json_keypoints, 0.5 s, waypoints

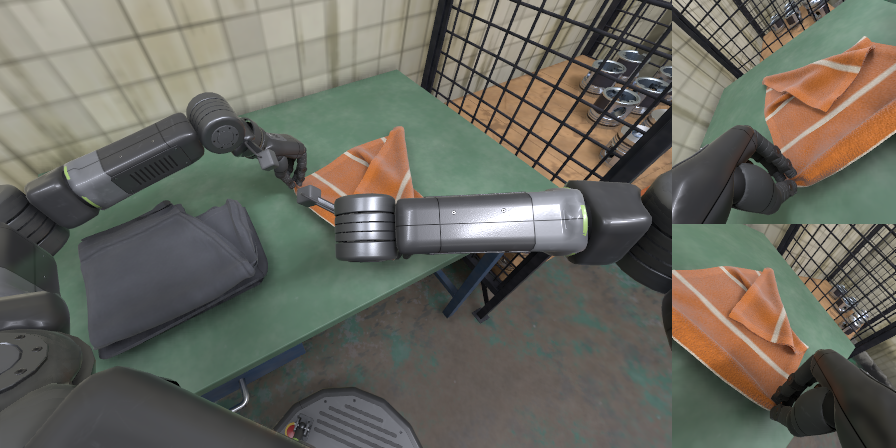R 401 56 873, 2 0 -100, 96 -27 2, 0, tips 16 38 125, 22 52 126, 5 51 124, -12 47 121, -28 49 109. L 504 286 873, 2 -1 -100, -90 44 -2, 0, tips 16 -39 124, 22 -53 126, 5 -55 126, -13 -47 122, -28 -49 109. Base. Head 20 49. Camera 104 29 1331, 56 22 -80, 34 -94 -3
{"right": {"points": [399.0, 56.4, 992.9, 391.4, 58.8, 872.7, 410.6, 53.3, 873.1], "thumb": [15.8, 37.6, 125.3], "index": [21.6, 52.0, 126.2], "middle": [5.4, 51.4, 124.3], "ring": [-12.3, 47.0, 121.2], "little": [-27.6, 49.0, 109.3]}, "left": {"points": [501.3, 286.9, 993.2, 494.8, 290.0, 873.0, 512.8, 281.2, 873.5], "thumb": [15.8, -39.4, 124.2], "index": [22.4, -53.3, 126.0], "middle": [4.9, -54.6, 126.5], "ring": [-12.6, -46.9, 121.9], "little": [-28.0, -49.4, 109.5]}, "base": [0.0, 0.0, 0.000], "head": [0.350, 0.851]}

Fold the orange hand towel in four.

{"right": {"points": [399.5, 56.9, 1042.6, 391.6, 59.3, 922.4, 411.3, 53.8, 922.7], "thumb": [20.4, 79.0, 102.5], "index": [18.3, 26.8, 114.1], "middle": [5.2, 42.7, 119.5], "ring": [-12.3, 46.9, 121.2], "little": [-27.0, 48.5, 109.2]}, "left": {"points": [501.8, 287.2, 1042.6, 495.0, 290.3, 922.4, 513.0, 281.5, 922.8], "thumb": [20.1, -77.0, 103.0], "index": [18.6, -30.6, 114.8], "middle": [5.0, -41.2, 119.6], "ring": [-12.6, -47.4, 121.8], "little": [-27.9, -49.4, 109.5]}, "base": [-0.1, 0.1, 0.000], "head": [0.347, 0.848]}
